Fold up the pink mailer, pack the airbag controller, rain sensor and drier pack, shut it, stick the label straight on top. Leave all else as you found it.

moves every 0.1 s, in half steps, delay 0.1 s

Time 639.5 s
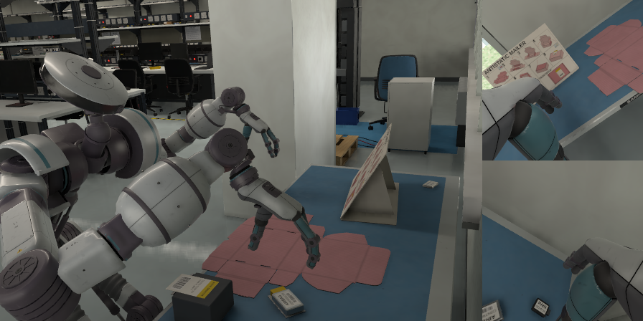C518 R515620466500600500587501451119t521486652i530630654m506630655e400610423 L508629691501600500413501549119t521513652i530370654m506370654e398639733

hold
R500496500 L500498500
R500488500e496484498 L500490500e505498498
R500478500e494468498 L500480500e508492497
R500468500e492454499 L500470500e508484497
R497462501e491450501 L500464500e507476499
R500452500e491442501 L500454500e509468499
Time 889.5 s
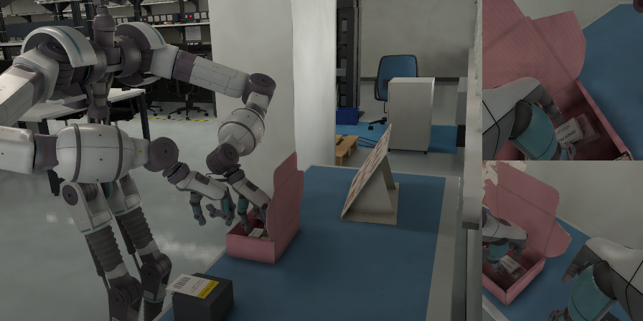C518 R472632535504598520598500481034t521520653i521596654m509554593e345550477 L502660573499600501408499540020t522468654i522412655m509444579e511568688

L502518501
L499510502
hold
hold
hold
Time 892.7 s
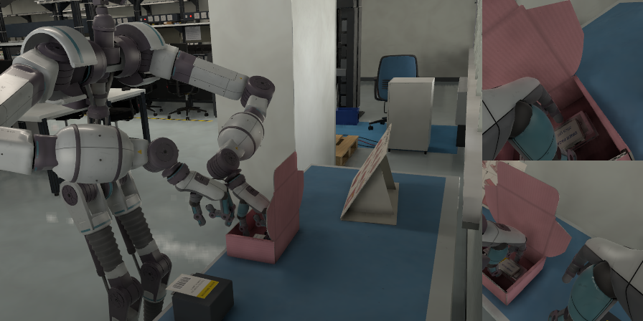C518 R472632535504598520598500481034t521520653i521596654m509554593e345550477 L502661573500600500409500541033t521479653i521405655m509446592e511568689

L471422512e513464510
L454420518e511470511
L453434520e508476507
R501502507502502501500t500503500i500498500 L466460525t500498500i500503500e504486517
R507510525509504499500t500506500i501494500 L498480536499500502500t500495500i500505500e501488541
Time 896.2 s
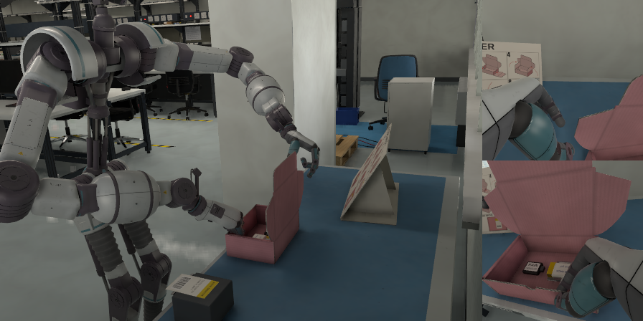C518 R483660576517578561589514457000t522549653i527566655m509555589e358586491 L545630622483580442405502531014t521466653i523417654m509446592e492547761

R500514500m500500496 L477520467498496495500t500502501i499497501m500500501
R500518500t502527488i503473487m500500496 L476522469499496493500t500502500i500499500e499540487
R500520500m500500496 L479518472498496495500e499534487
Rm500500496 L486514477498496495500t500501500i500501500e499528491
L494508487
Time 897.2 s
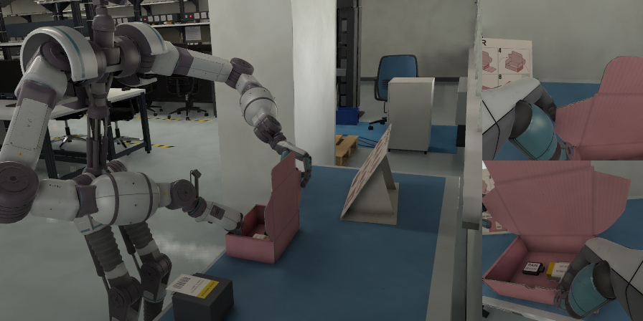C518 R483661576518577561589513457000t523549653i526566654m509555579e358586491 L539636614490580440404508527016t521467653i523416655m509446593e492557758

Lt500495500
Lt500496500
Lt500496500
Rm500501500 Lt500496500
Lt500496500
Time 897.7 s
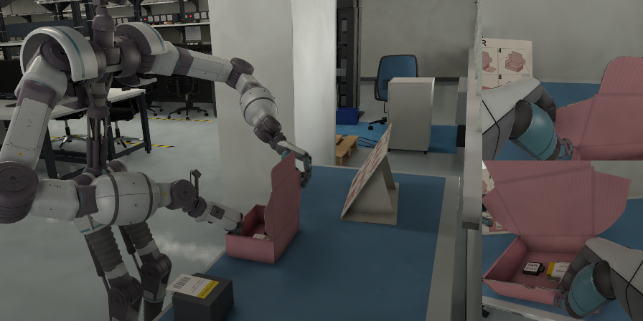C518 R483661576518577561589513457000t523549653i526565654m509555579e358586491 L539636614490580440404508527009t521460653i523416655m509446593e492556758

Lt500496500
Lt500496500
Lt500496500
Lt500496500
Lt500496500
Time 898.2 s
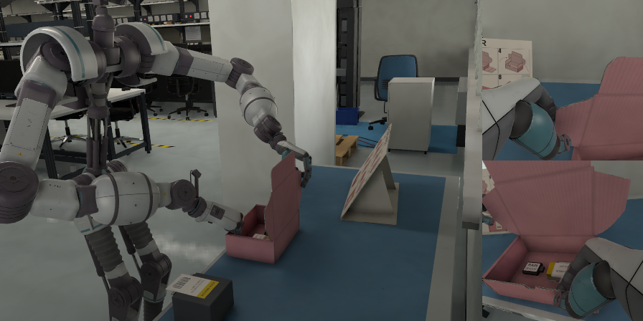C518 R483661576518577561589513457000t523549653i526565654m509556579e358586491 L539636614490580440404508527003t522454653i523416655m509446593e492556758

Lt500496500
Lt500498500i500501500
Lt500496498i501507498m500500499
Lt501488495i502517496m500500496
Lt502479490i504525492
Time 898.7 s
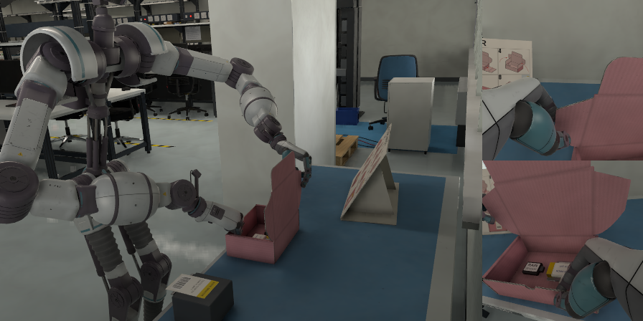C518 R483661576518577561589513457000t523549653i526566654m509556579e358586491 L539636614490580440404508527000t522448652i523419654m509446592e492556758

Lt503479490i504524492m500500496
Lt503481491m500500496
Lm500500496
Li504521492m500500496
Lt503481491m500500496
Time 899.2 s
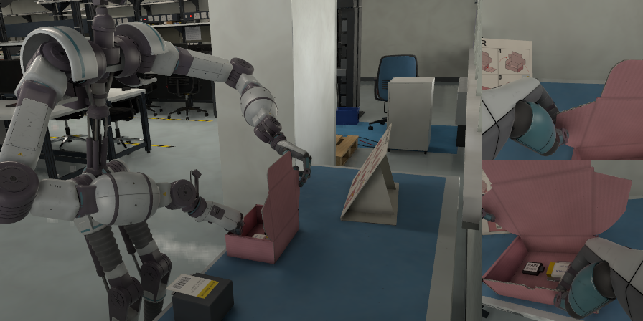C518 R483661576518577561589513457000t523549653i526565654m509556579e358586491 L539636614490580440404508527000t522443650i524426653m509446586e492556758

Lm500500496
hold
Lm500500497
L496502498500490500500
L484504498500464500500m500499498
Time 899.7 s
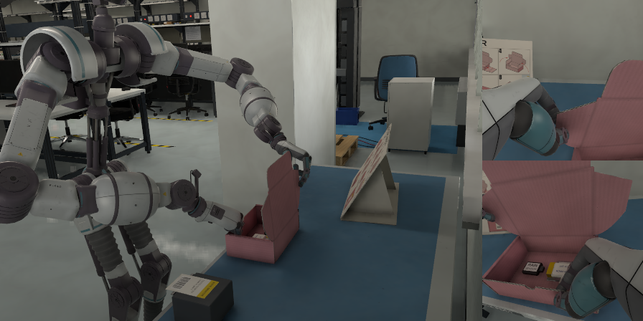C518 R483661576518577561589513457000t523549653i526565654m509556579e358586491 L539636614490580440404508526000t523443650i525426653m509445580e492557758

L473504498500440500500e488562482
L465502497499430502500e496570462
L464500492499430502500e505570444
L462504487500436504500
L464504483500442504500
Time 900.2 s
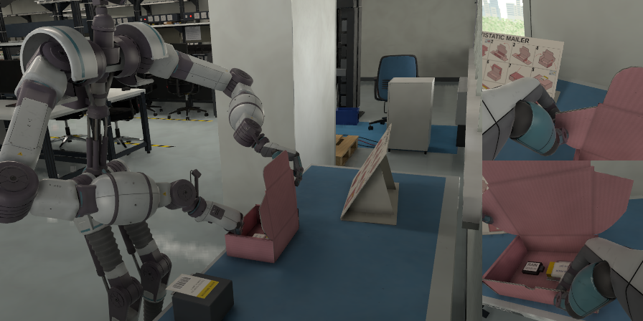C518 R483661576518577561589513457000t523549653i526565654m509556579e358586491 L534636614519579442403506476000t522442650i525426653m509445579e490573749

L463504479500452504500
L466502478500464504500t502489496i501513496
L472498478498484506500t500498499i500502499e508526460
L476496479498500506500t499500500i501500500e508506481
L476496479498508504500t499500500i501500500e506500491
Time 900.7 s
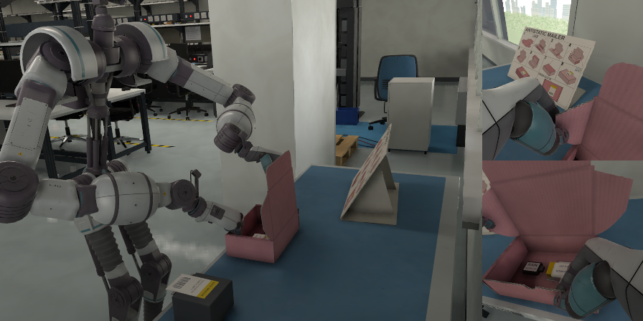C518 R483661576518577561589513457000t523549653i526565654m509556579e358586491 L526636610532579448414501449000t522443650i524423654m509445579e492583737

L471500475501512503500t500501500i501501500e502504490
L469502470502516501500i500502499e502502490
L470502462500518500500t499504499i500501498e503502486
L474502453500518500500t499515501i499496499m500501506
L485500442499516502500t498526501i498492499m500500507
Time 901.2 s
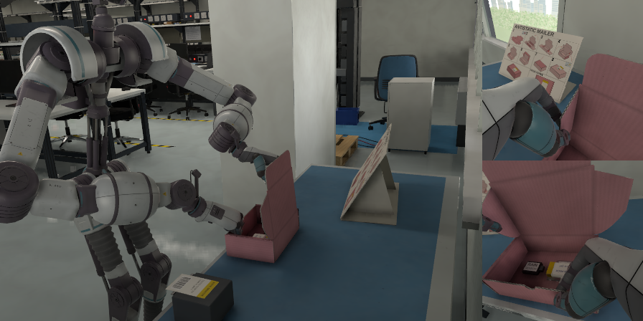C518 R483661576518577561589513457000t523549653i526565654m509556579e358586491 L520635605526580446409501458000t523447651i524416655m509445579e492584735

L502498436t499526502i498489500m500500507
L522498435t500514501i498490500m500500507e518510445
L535500441t500504501i498493500m500501506e520504445
L542502450m500501505e518500456
L541504463i499499500
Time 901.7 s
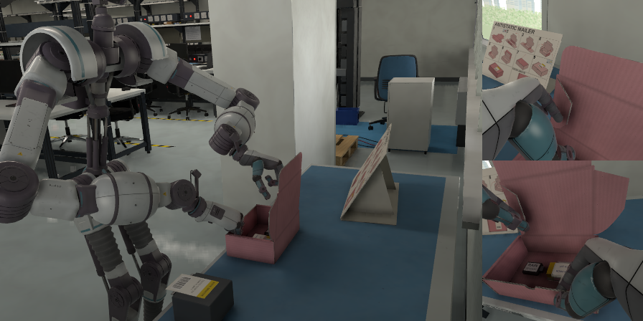C518 R483661576518577561589513457000t523549653i526565654m509556579e358586491 L521635589522580444407500464029t521473653i521402654m509446591e496586722

L531506476i499501500
L518504488i499502500
hold
L503502497i499502501
hold
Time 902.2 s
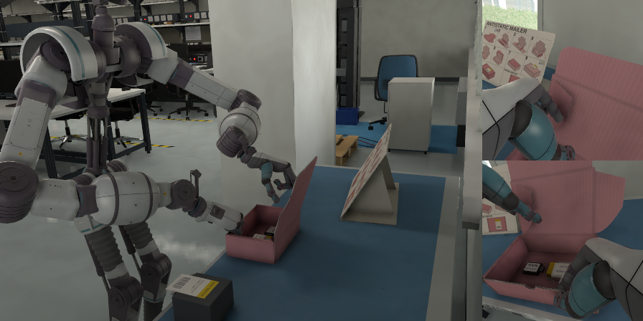C518 R483661576518577561589513457000t523549653i526565654m509556579e358586491 L526635585522580444407500464027t521472653i521405655m509446592e497587719

Li499502501
Li500501500
hold
L491504507
L466500530e491498529
L448500554t500498500i500504500e483494552
L447502573i501506500e479490567
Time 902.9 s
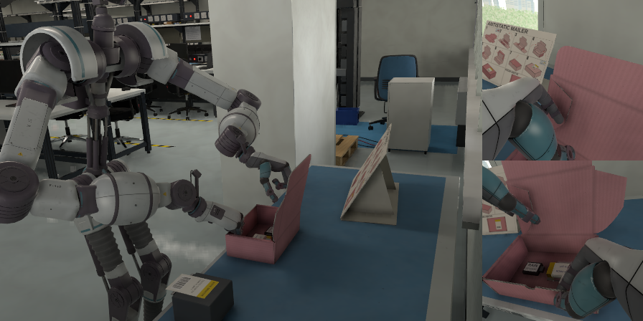C518 R484661576518577561589513457000t523549653i526565654m509556579e358586491 L522635588522580444407500464026t521472653i521407655m509446592e496586724

L454508581t500496500e476488576
L465514585i501506500e473482582
L476516575t500496499i500505499e474480574
L488510545t501487497i502514497m500500497
Lt500499500i500501500m500499501
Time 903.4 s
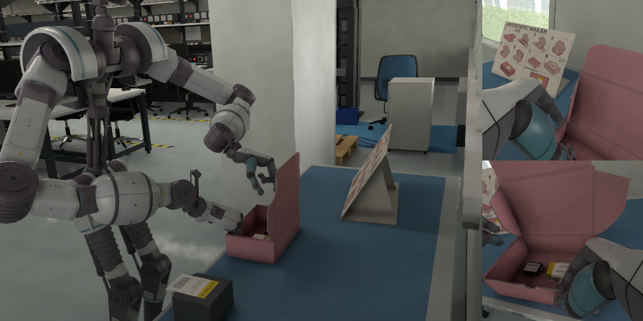C518 R483661576518577561589513457000t523549653i526565654m509556579e358586491 L513637607522580444407500464016t521467653i523416654m509446592e490582741

Lt500496499i500505499m500500499
Lt499506502i499494502m500500502
L503500499t500504501
hold
Li500499500
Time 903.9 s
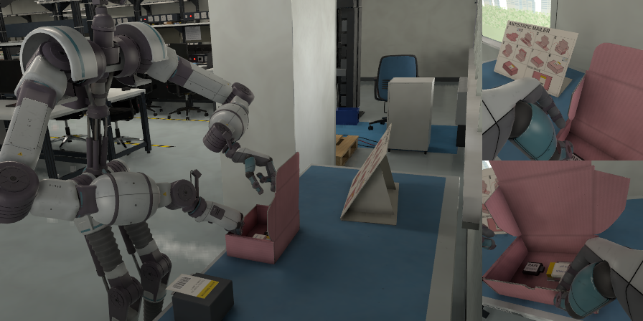C518 R483661576518577561589513457000t523549653i526565654m509556579e358586491 L513637608522580444407500464015t521466653i523417655m509446592e490582741

L504502500
hold
L504502502
hold
hold
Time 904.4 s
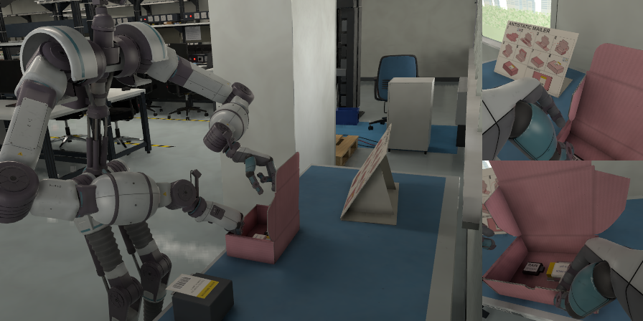C518 R483661576518577561589513457000t523549653i526565654m509556579e358586491 L513637608522580444407500464016t521467653i523416655m509446593e490582741

L496502505500510500500t500501500i500499500
L491502511500524500500
L484502519498540499500
L478504523497550501500e484434578
L469512511498554506500e488436566
